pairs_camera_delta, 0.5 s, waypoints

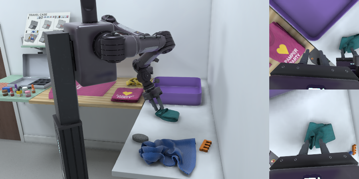R 145 110 1464, 44 89 13, 70 -24 -68, 35. L 74 -38 1602, 4 94 33, 45 28 -85, 34. Base. Camera 645, -4 -94 -33

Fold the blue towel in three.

R: position x=-3 y=-65 z=-19 rotation rx=+7.6 ry=-5.8 rz=+16.7 grip=+5 | L: position x=+0 y=+0 z=+0 rotation rx=-0.1 ry=+0.0 rz=+0.0 grip=+6 | base forward=+0 left=+0 turn_left=+0.0
